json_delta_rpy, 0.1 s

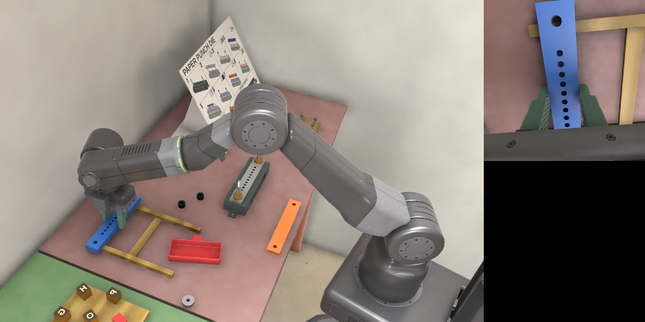R 672 301 28, 0 0 -100, -97 -23 0, 33. Base. Camera 18 801 908, 40 -65 -65, -82 -57 7

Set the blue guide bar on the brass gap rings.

{"arm": {"position": {"x": -3.8, "y": -6.4, "z": 8.4}, "grip": 0.21}}
